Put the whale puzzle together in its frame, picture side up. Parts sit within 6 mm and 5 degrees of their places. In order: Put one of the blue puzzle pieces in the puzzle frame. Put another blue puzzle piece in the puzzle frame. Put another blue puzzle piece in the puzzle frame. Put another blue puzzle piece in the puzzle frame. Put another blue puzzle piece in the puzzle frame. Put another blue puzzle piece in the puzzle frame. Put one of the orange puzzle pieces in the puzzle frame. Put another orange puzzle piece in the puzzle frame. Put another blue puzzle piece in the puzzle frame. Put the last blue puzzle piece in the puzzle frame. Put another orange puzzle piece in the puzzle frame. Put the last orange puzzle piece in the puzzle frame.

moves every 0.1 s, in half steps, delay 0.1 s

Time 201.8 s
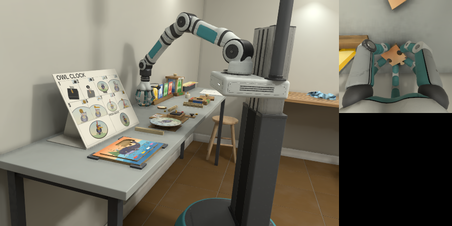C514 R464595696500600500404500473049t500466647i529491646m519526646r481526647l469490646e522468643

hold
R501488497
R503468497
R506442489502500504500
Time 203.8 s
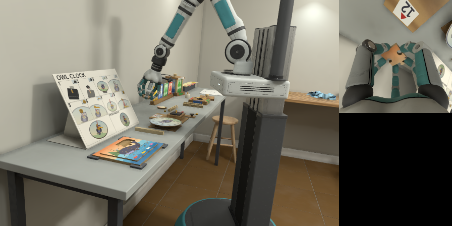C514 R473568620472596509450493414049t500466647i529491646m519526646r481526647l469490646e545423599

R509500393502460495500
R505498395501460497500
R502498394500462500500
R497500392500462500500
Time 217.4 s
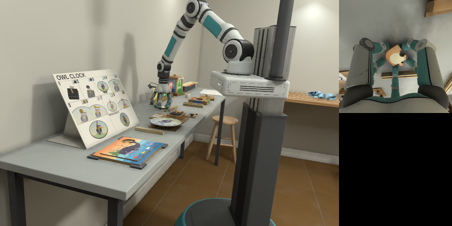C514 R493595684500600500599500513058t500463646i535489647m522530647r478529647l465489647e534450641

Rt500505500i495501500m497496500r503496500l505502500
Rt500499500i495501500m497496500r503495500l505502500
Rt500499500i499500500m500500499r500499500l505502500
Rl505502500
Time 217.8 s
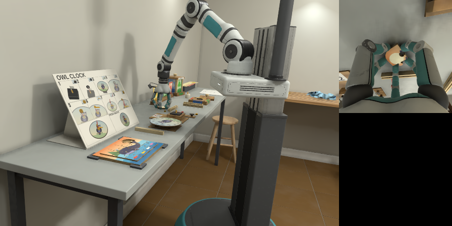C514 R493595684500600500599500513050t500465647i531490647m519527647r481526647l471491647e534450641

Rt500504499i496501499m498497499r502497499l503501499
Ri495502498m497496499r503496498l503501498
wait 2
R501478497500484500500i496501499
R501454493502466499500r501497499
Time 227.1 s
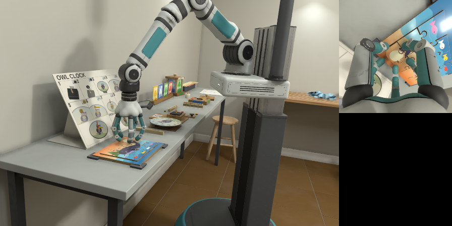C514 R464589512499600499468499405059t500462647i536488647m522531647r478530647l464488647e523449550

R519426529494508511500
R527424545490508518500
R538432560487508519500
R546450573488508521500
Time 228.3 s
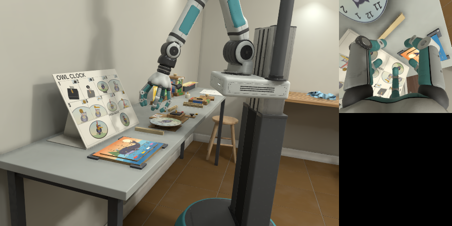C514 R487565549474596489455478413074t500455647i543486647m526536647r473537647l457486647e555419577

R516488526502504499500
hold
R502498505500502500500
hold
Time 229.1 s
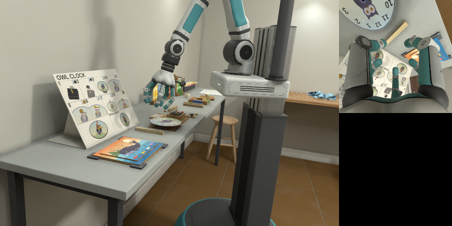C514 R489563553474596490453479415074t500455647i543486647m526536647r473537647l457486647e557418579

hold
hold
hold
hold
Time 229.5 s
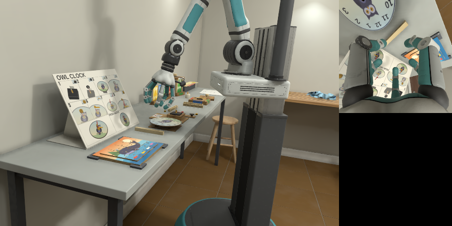C514 R489563553474596490453479415074t500455647i543486647m526536647r473537647l457486647e557418579

done
